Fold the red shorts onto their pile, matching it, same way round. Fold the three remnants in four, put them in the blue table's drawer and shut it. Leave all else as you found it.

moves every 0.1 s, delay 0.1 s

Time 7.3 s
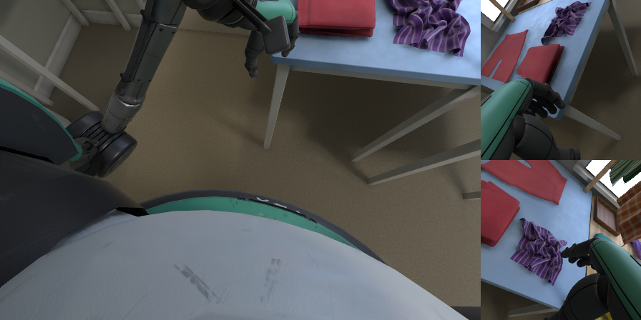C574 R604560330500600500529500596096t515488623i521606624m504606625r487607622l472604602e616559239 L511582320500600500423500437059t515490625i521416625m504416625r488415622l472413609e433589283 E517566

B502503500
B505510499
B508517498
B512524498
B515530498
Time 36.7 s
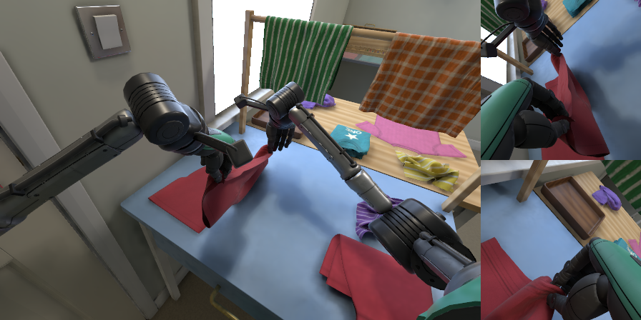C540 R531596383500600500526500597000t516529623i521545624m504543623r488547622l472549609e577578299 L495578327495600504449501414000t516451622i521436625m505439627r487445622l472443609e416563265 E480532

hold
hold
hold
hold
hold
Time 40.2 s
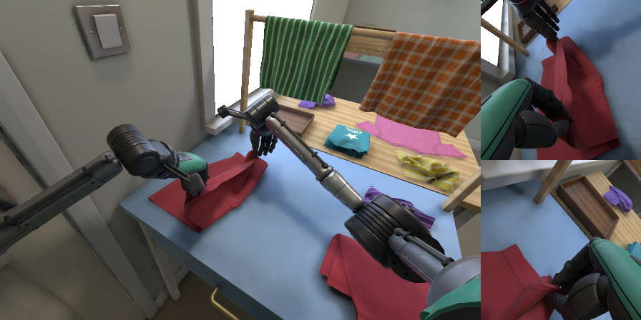C540 R521607389502600499526501597000t516529623i521545624m504543623r488547622l472549609e567579302 L478600336495600504449501414000t516451622i521436625m505439626r487445622l472443609e409570256 E480532

R490505506500500496500 L481511510
R490505507499500497500 L481510510
R491505508499500497500 L480510510
R491505508500500496500 L480511510
R491505507500500496500 L481511509
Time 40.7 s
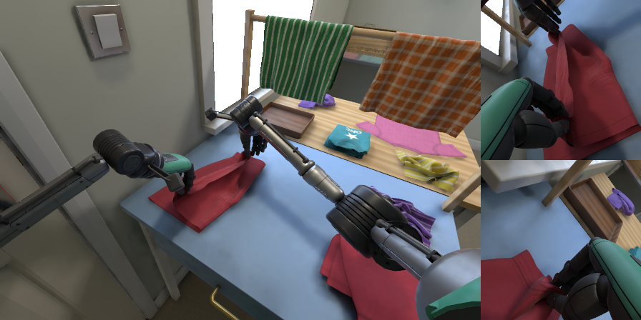C540 R515609392507600497526501596000t516529623i521545624m504543623r488547622l472549609e559577305 L470605341496600504448501414000t516451622i521436625m505438627r487445622l472443609e407571254 E480532

R492505506499500496500 L481510509499499501500
R493505506499500495500 L481510509
R493505507500500495500 L482510509
R494505507500500496500 L483510508
R495505506500499496500 L484509507
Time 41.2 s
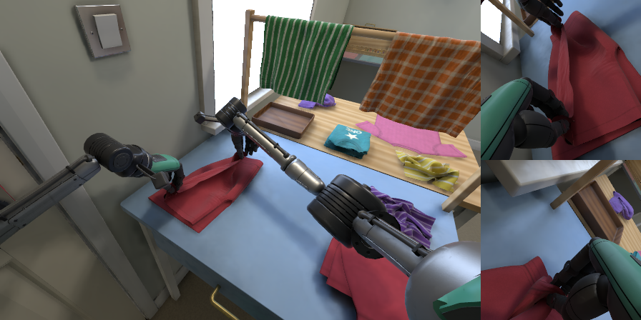C540 R509613395516599495527500596000t516529623i521545624m504543623r488547622l472549609e550573307 L461611347496600503449501414000t516450622i521436625m505437627r487445622l472443609e407571253 E480532

R495505506499499496500 L484508507
R496505506499500496500 L485507506m500518492
L489505503
hold
R504499502
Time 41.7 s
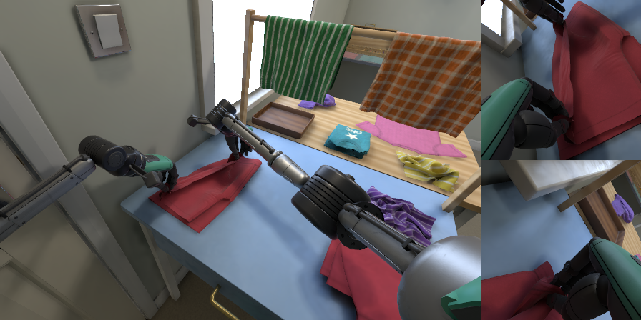C540 R506615397521598493526501596000t516529623i521545624m504543623r488547622l472549609e542569308 L456614351496600503449501414000t515450622i521436625m505437628r487445622l472443609e408571253 E480532

hold
hold
R508495497 L504493494
R514491493501500500500 L512485489
R517489492501500501500 L517481487
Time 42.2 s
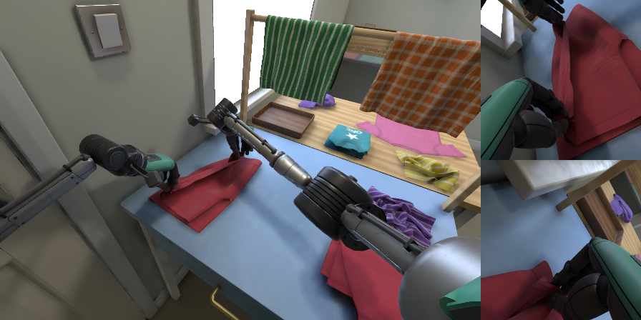C540 R508614396521598494526500596000t516529623i521545624m504543623r488547622l472549609e544569308 L458612349496600504449501414000t515450622i521436625m505437627r487445622l472443609e408571253 E480532

R516489492 L518481487e498493502
R515490492 L518481488
R514490492500500501500 L517481488
R513491492 L517483488
R513491493500499501500 L516483489
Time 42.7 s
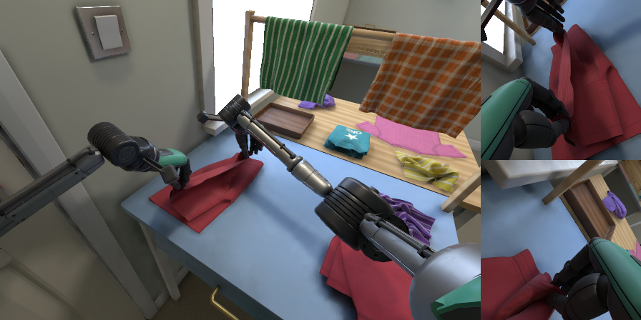C540 R514609392519598495527500596000t516529623i521545624m504543623r488547622l472549609e554574306 L467603344495600503449500414000t515450622i521436625m504438627r487445622l472443609e407569255 E480532

R512491494500499501500 L515483490
R512491494500500501500 L515483490
R512491494500500502500 L516484489
R511491494e516500498 L516484489
R511491494501500501500 L516483490
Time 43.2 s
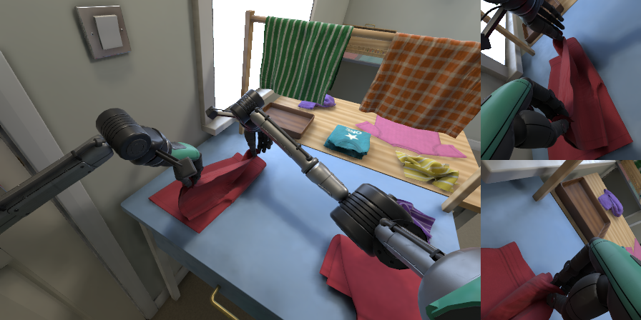C540 R520604388516599496526500597000t516529623i521545624m504543623r488547622l472549609e561576305 L477594338495600503449500414000t515450622i521436625m504438627r487445622l472443609e408567257 E480532

R512491494501500502500 L516483490500500500500
R512492493500500502500 L518484489
R513492493500500502500 L519484488
R513493493500500502500 L520484487
R513493493500500502500 L520485487
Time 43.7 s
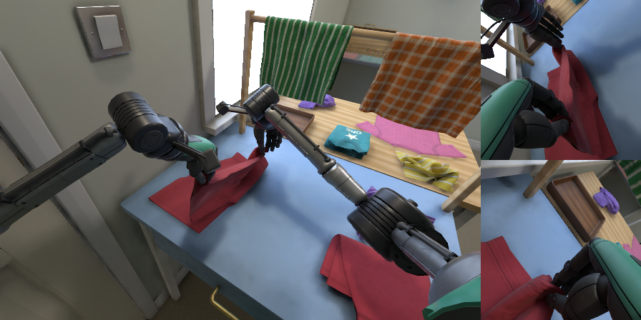C540 R526600385512599497526500597000t516529623i521545624m504543623r488547622l472549609e568576303 L486585332495600503449500414000t515450622i521436625m504438627r487445622l472443609e411565261 E480532

R513493493501500502500 L520485487
R512493494501500502500 L519485487
R508495496 L512490492
hold
hold
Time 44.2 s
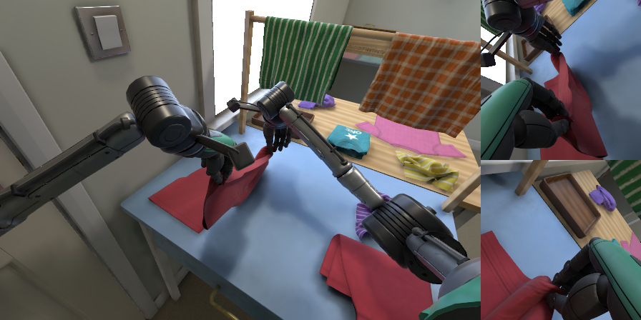C540 R531597382509600498526500596000t516529623i521545624m504543623r488547622l472549609e574577301 L495579327495600503449500414000t515450622i521436625m504438627r487445622l472443609e416562265 E480532

hold
hold
R499502501 L496506501
R496504502 L493512502
R495505502 L490516503
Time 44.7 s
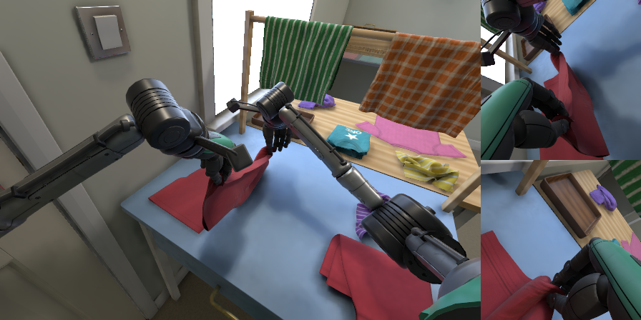C540 R530597383510600497526500596000t516529623i521545624m504543623r488547622l472549609e574577301 L494580327495600503449500414000t515450622i521436625m504438627r487445622l472443609e416563264 E480532

R495506502 L490516504
R495506501 L491515504
R495505501 L491515503
R495505502 L491514503e493502494
R495505503500500499500 L492512503
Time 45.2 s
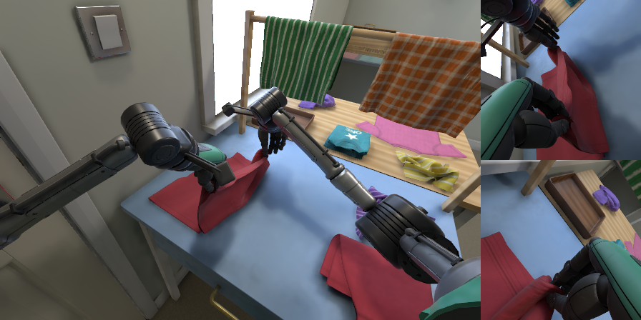C540 R527600383510600498526500596000t516529623i521545624m504543623r488547622l472549609e572578301 L489589329495600503449500414000t515450622i521436625m504439627r487445622l472443609e413567261 E480532

R494505502 L492510504
R494505502499500499500 L492510503
R495505503499500498500 L491510504
R494505504500499498500 L490510505
R494505504500500498500 L489510506
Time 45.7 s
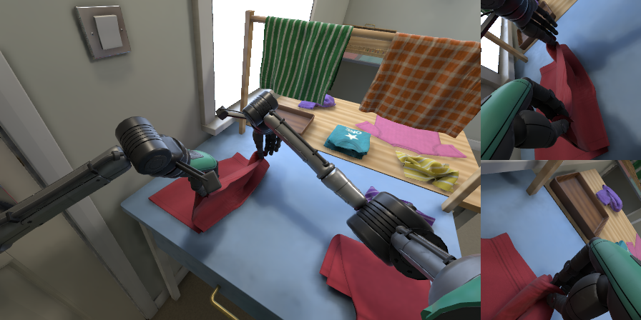C540 R524604385512599496526500596000t516529623i521545624m504543623r488547622l472549609e568578302 L485595331495600503449500414000t515450622i521436625m504439627r487445622l472443609e410568258 E480532

R494506503500500498500 L489510506
R494505503500500497500 L489510506
R494505504499500497500 L489510507
R493505504499500497500 L488510507
R493505504499500497500 L488510507
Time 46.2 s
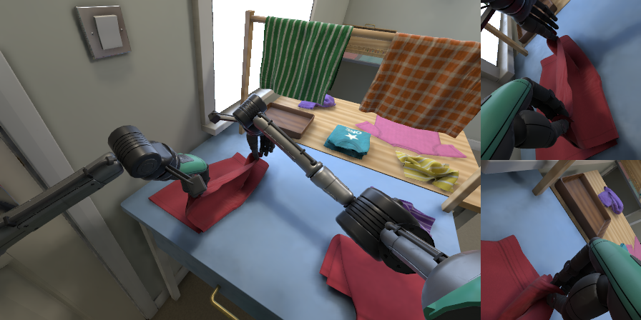C540 R521607387517598495526500596000t516529623i521545624m504543623r488547622l472549609e564577304 L479600335495600503449500414000t515450622i521436625m504439627r487445622l472443609e409569256 E480532

R494505504500500497500 L489510507
R494505504500500497500 L490509506
R495505504499500497500 L490509506
R495504504499499497500 L490509506
R494504504500499497500 L490509505
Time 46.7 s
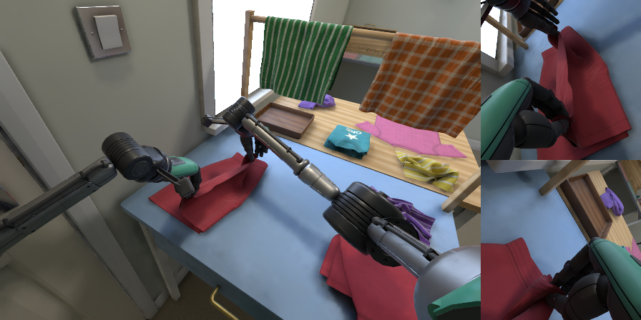C540 R518610389523597493526500596000t516529623i521545624m504543623r488547622l472549609e557575305 L474606339495600503449500414000t515450622i521436625m504438627r487445622l472443609e408571254 E480532

R495505504500500497500 L491508505
R495505503499500496500 L491508505
R496504503 L491508504
R497502502500500498500 L494505502
hold
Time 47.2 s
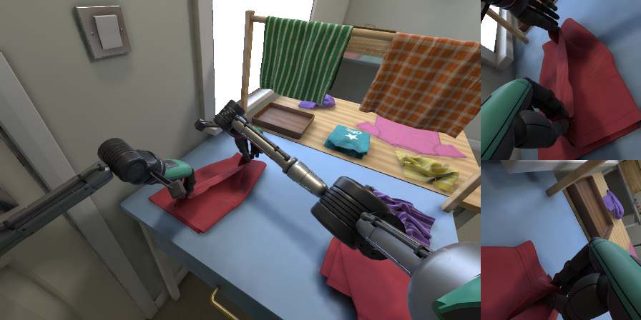C540 R515612391528596492526500597000t516529623i521545624m504543623r488547622l472549609e552573307 L470610341495600503449500414000t515450622i521436625m504438627r487445622l472443609e407572253 E480532

hold
hold
R499501501 L496501500
R497502501 L493502501
R496501501 L492502501
R496501500 L492502501
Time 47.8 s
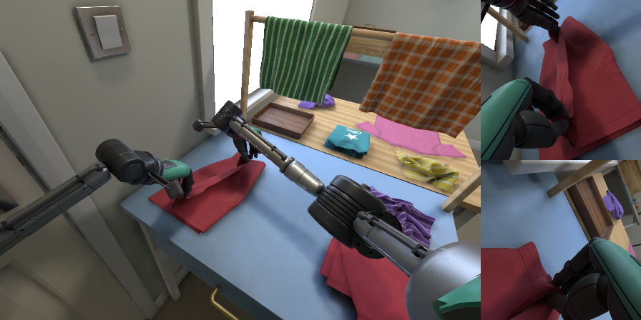C540 R514613391529595492526500597000t516529623i521545624m504543623r488547622l472549609e550573307 L468611342495600503449500414000t515450622i521436625m504438627r487445622l472443609e407572253 E480532

hold
hold
L499500499
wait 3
Rt503533486i498487493m501498498r499505500l499504501 Lt504477486i499517494m500512494r500497500l500497501
Rt500512496i500509501m499516502r499514501l498517502 Lt501503498i500502498m500498497r500487501l498487501
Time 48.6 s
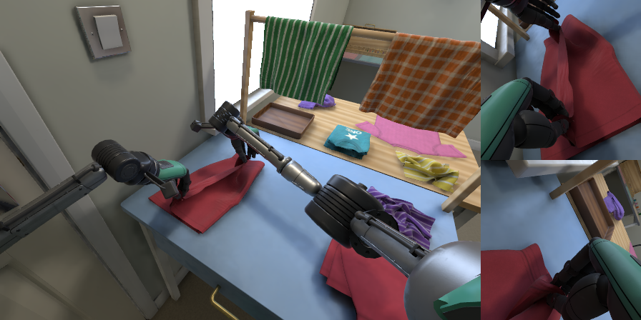C540 R512613391529596492526500597000t516529623i521545624m504543623r488547622l472549609e549573307 L466611342495600503449501414000t515450622i521436625m504438627r487445622l472443609e406572252 E480532

Rt499490500i500529502m500528503r498529500l499525501 Lt500530503i500488500m500487498r500482500l498480501
Rt499483501i500532501m500529502r499528500l501525500 Lt500534503i500485501m500483499r500480500l500480499
Rt498478502i499527499m501519500r501519499 Lt500535502i500484501m500484500
R500500500t499488501i500513499m500512499r502509499l502510499 Lt500517500i500493500m500492500r500492499l502493499
Rt500497500i500504500l501505499 Lt500505500m500498500
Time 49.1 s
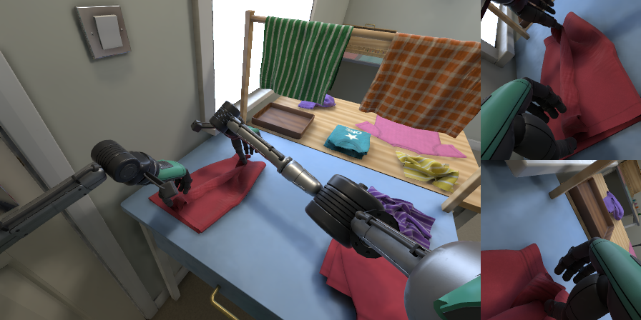C540 R513613391529595492526500597043t515517624i521576625m504573626r486577622l471577610e549573307 L466612342495600503449500414044t515481625i521422626m504422626r487423622l471421610e406572252 E480532

Rt500501500m500504500 Li500501500m500501500r500499500
hold
Ri500499500
hold
hold
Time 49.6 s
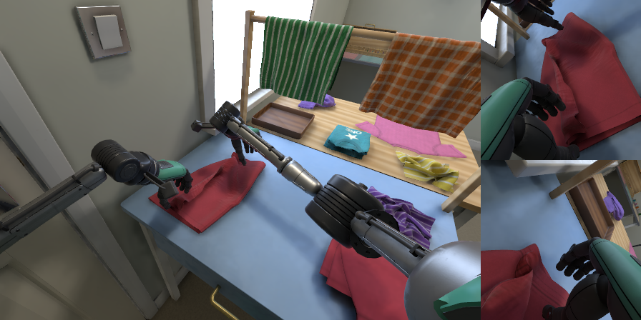C540 R513613391529595492526500597051t515514624i521580625m504579625r488580622l472582609e549573307 L466611342495600503449500414050t515486625i521420625m504421625r487420622l472418609e406572252 E480532

hold
hold
hold
hold
hold
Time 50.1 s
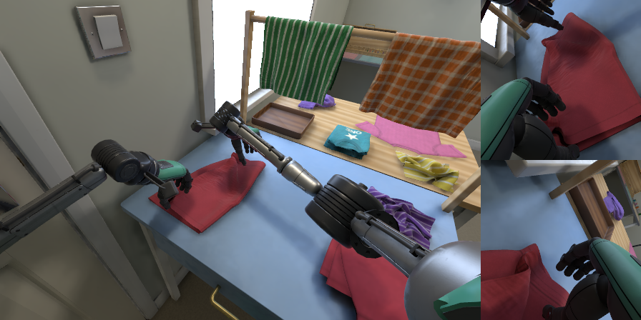C540 R513613391529596492526500597050t515514624i521579625m504579625r488580622l472582609e549573307 L466611342495600503449500414050t515486625i521420625m504421625r487420622l472418609e406572252 E480532

hold
R499497500 L499497501
R497494501 L497494502
R495491502 L494491503
R494489503 L492490503
R494487504501500502500 L491487504
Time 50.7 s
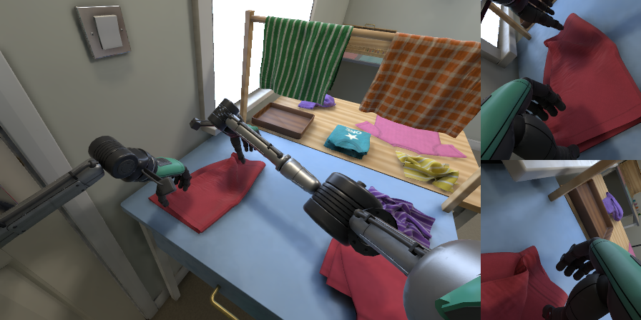C540 R512611392529595492526500597050t515514624i521579625m504579625r488580622l472582609e548572307 L464609343495600503449500414050t515486625i521420625m504421625r487420622l472418609e406571252 E480532

R494485504501500505500 L491484505
R496482503502500507500 L492482505
R498479502503500509500 L492480505
R500478500503500511500 L494477504
R501477500503500511500 L497476502
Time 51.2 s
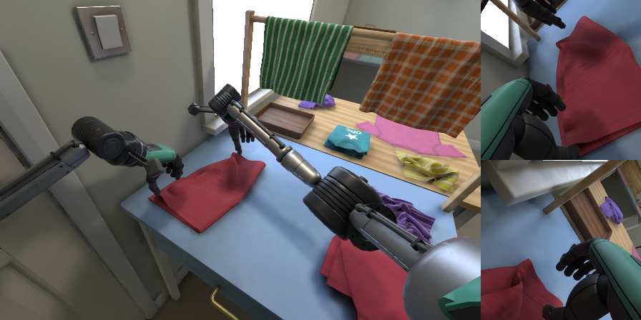C540 R509603394519598495526500597050t515514624i521579625m504579625r488580622l472582609e548570308 L460601346495600503449500414050t515486625i521420625m504421625r487420622l472418609e405567254 E480532

R501484499502500508500e511499501 L499482500
Re506498501 L499492500
R500499500
L500500500
hold
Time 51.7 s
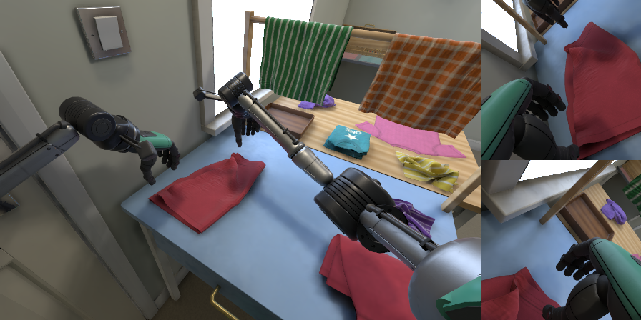C540 R508596394508600498526500596050t515514624i521579625m504579625r488580622l472582609e553570309 L459594347495600503449500414050t515486625i521420625m504421625r487420622l472418609e404564255 E480532

hold
hold
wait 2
R497511499495501503500 L496513498498500500500
R495521499491502506500 L492526497497500499500e496506494
R495524501489503507500 L490531497497500499500
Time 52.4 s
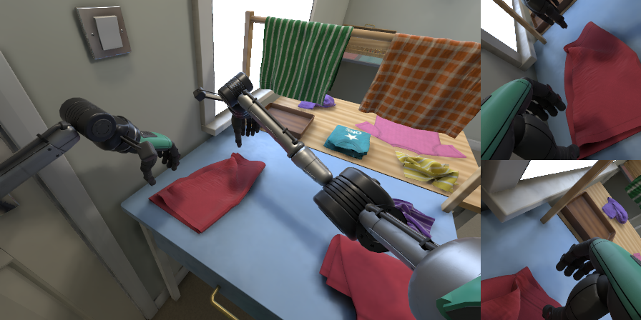C540 R508598394506600495527503596050t515514624i521579625m504579625r488580622l472582609e552570309 L458596346495600502449499414050t515486625i521420625m504421625r487420622l472418609e404565255 E480532

R495524501489503507500 L490530497497500499500
R496523500490502507500 L491530496496500499500
R496523499491502506500 L492529496496500499500
R497518499494502504500 L495522498
R498513498 L498515499
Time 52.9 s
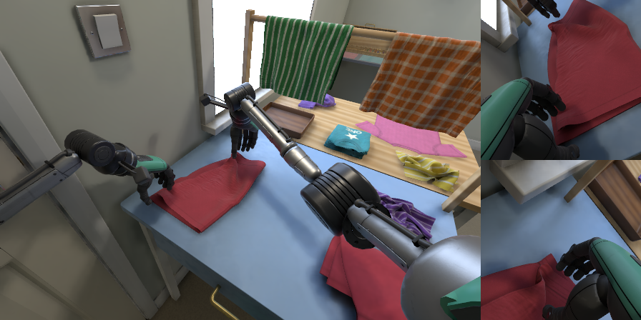C540 R505611393493597475530526592050t515514624i521579625m504579625r488580622l472582609e545568309 L453612344497600495449494414050t515486625i521420625m504421625r487420622l472418609e404569251 E480532

R499510498 L500511499
R499510498 L501510499
R499511498 L500511500
R499511498 L500511500
R499507498 L500506500
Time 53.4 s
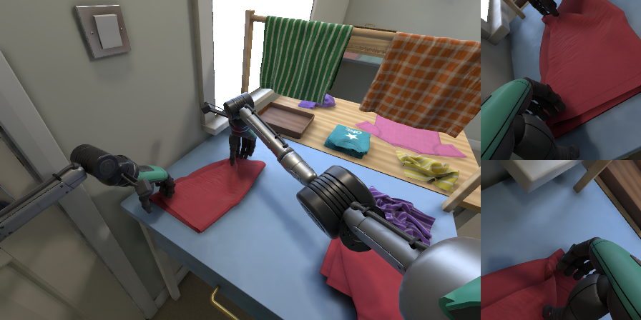C540 R504618392491596474530528591050t515514624i521579625m504579625r488580622l472582609e544569308 L453619344497600495449494414050t515486625i521420625m504421625r487420622l472418609e405572250 E480532

R500502499
hold
hold
R500500501 L498500499
R501500503 L496500498
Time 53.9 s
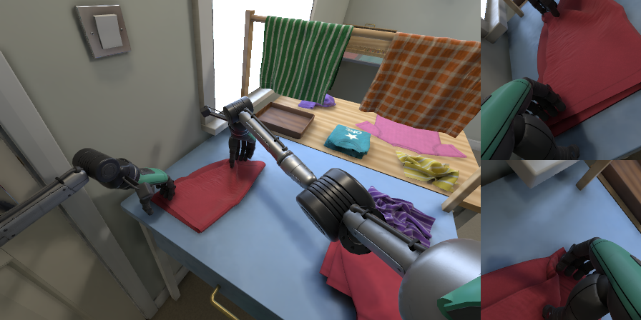C540 R504620391491596474530527591050t515514624i521579625m504579625r488580622l472582609e544570308 L453621344497600495449494414050t515486625i521421625m504421625r487420622l472418609e405572250 E480532

R501500504 L496500498
R501500504i500501501 L496500498
R501501504 L496500498
R501501504m500501501 L495500498
R501500504 L495500498
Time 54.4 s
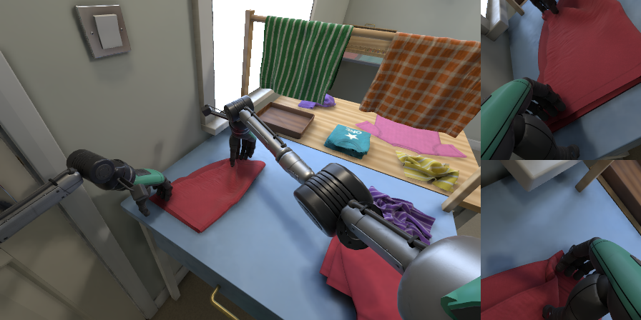C540 R504620393491596474530528591049t515514624i521578626m504579625r488580622l472582609e543568309 L451621343497600495449494414050t515486625i521420626m504421625r487420622l472418609e404572249 E480532

R501500504 L496500498
R501501504i501503499 L496500498
R501501503 L496500498i501501500
R501500502
hold
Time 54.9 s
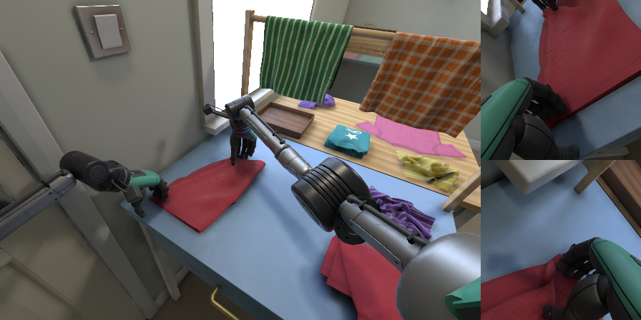C540 R505620395491596474530528591050t515514624i522580625m504578625r488580622l472582609e542566309 L448621342497600495449494414050t515486625i521420626m504421625r487420622l472418609e402572247 E480532

Rm499502500 L500500500
Rm499502500
Ri499500501 Li499501500
R499497498m500502500
R499494496 L500501500
R498496493i500499500
R497500491m501499500
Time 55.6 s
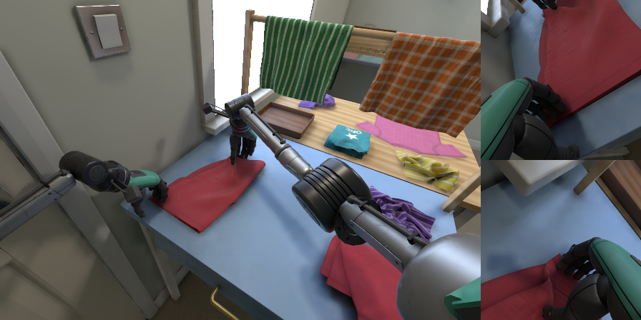C540 R504619395491596474530527591052t515514624i521580626m503581625r488580622l472582609e542566309 L448621342497600495449494414050t515486625i521421626m504420625r487420622l472418609e402572247 E480532

R498504494
R499505498
R500505499m500499500
R500504500
R501504501 Li500500499
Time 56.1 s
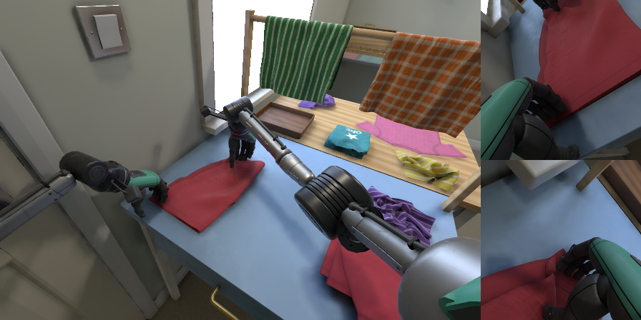C540 R504620392491596474530527591051t515514624i521580626m504580625r488580622l472582609e543569308 L448621342497600495449494414050t515486625i521421626m504421625r487420622l472418609e402572247 E480532

R501503502
R502503503 L500501500
R503502505
R503502506i500502500m499503501
R503502506i500503500m499504501 Li500500501
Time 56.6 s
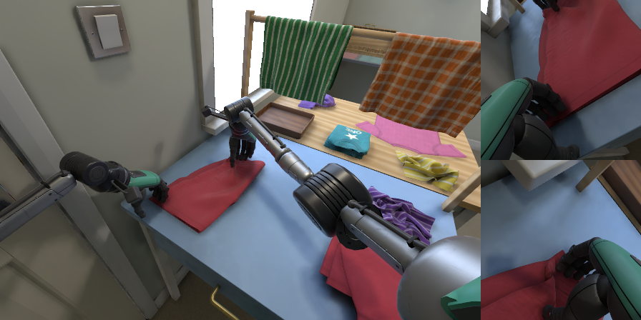C540 R504620394491596474530527591048t515514624i521577625m504576625r488580622l472582609e543568309 L448621342497600495449494414050t515486625i521421625m504420625r487420622l472418609e402572247 E480532

R503502505m499505501
R503502505i500504500m500505501
R503501504i500505500m500506501
Rm500507501
Ri500505500m500505501
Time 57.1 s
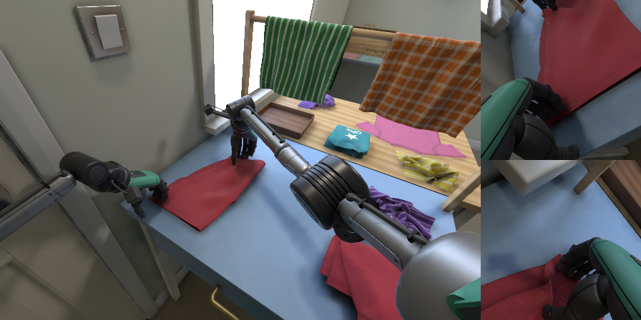C540 R505620396491596474530527591049t515514624i521578625m504578625r488580622l472582609e541565310 L448621342497600495449494414050t515486625i521420626m504420625r487420622l472418609e402572247 E480532

hold
Rt500503500i500499500m500500501r500497500l500498500
R503498502502502499500t500507500i500497500m500499500r500494500l500494500
R504494502504504498500t501523496i500489499m500494499r500494500
R504491502505504498500t503535490i500481497m500490498r500495500l500495500
R504491501505505498500t503530490i500482496m500489497r500495500l500495500
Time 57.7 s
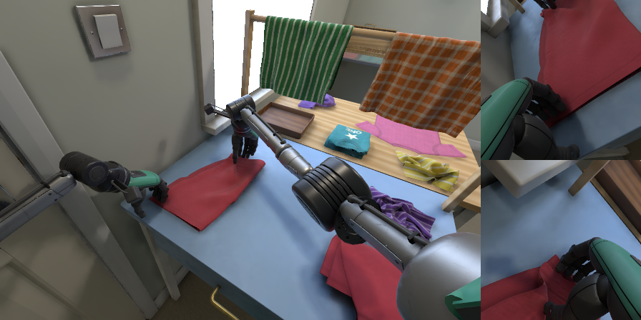C540 R506619397492597477533524591040t515522624i521575625m504578625r488575622l472577609e542566309 L448621342497600495449494414050t515486625i521421626m504421625r487420622l472418609e402572247 E480532

R506496501507507497500t499484503i500507501m500501501r500502500l500502500
R508501501510509495500i500514503
R508503500511509495500
R505501500507505497500
hold
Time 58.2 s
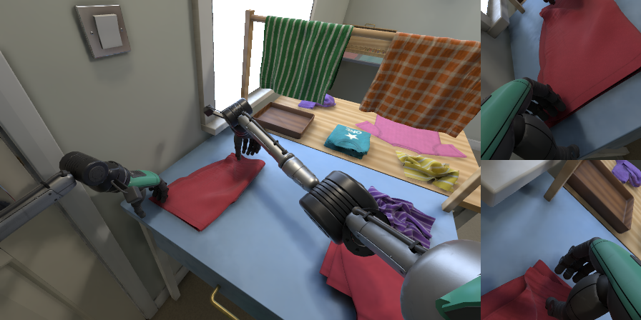C540 R510618398497600493546507588038t515521624i521574625m504575625r488576622l472578610e547572307 L448621342497600495449494414050t515486625i521421626m504421625r487420622l472418609e402572247 E480532

hold
R500503500501501499500 L500500500
R501505500503502499500
R501507500503503498500
R501507500502503498500
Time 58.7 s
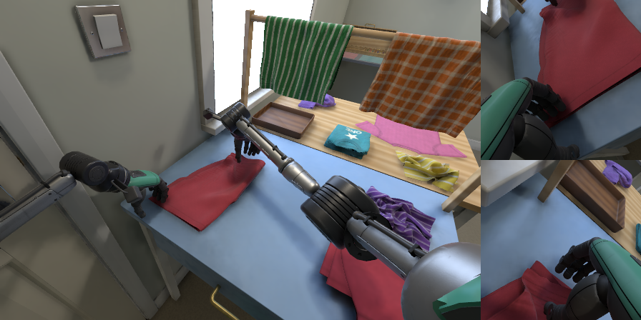C540 R511619398498600498548503587042t515518624i521575626m504575625r488576622l472578609e547574306 L448621342497600495449494414050t515486625i521421626m504421625r487420622l472418609e402572247 E480532

R500508500
R500509500
R500505500 Li501500500
Rt501500500 Li501500499
hold
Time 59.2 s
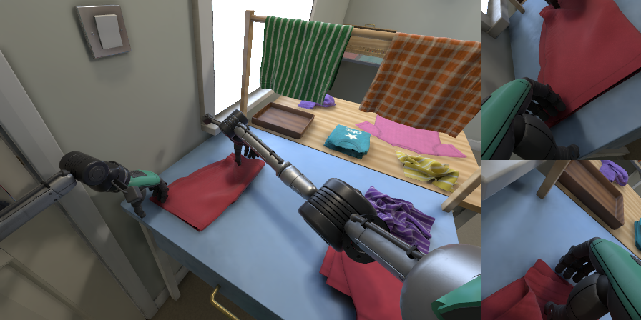C540 R511622399500600500551500586042t514518624i521575626m504575625r488576622l472578609e546574306 L448621342497600495449494414050t515486625i521421626m504421625r487420622l472418609e402572247 E480532

hold
Rt501505501i500494500m500495500r500495500l500496500
R500503499
Ri500494500m500495500r500495500 Li499500501
Rt501506500i500494500m500494500r500495500l500496500
Rt501507500i500494500m500495500r500495500l500496500
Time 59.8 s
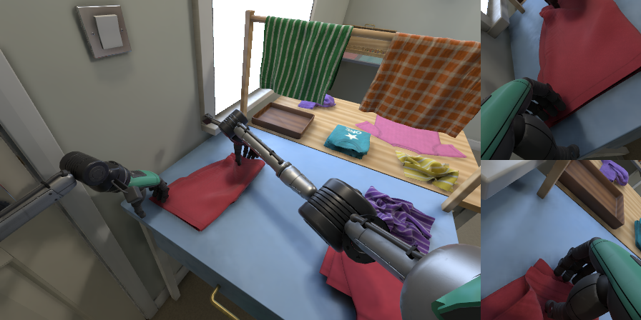C540 R511622398500600499551501586034t514521625i521569626m504570625r488571622l472574609e546574306 L448621342497600495449494414050t515486625i521420625m504421625r487420622l472418609e402572248 E480532

Ri500494500m500494500r500495500l500495500
Rt501503500i500494500m500494500r500495500l500495500
Rt501502499i500493500m500494500r500495500l500495500
Ri500493500m500494500r500495500l500494500
Ri500493499m500494499r500495500l500494500
